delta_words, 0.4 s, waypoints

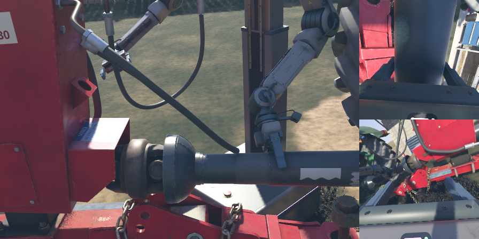R -310 502 1617, 14 7 -99, -92 38 -11, 110. L 218 622 960, 9 67 -73, -4 -73 -68, 95. Camera 1315, -4 42 91, 100 9 0

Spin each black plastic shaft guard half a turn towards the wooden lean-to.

R right 0 tipaway 0 L down 1 tipaway 21 cw 1 tipright 2 close 7
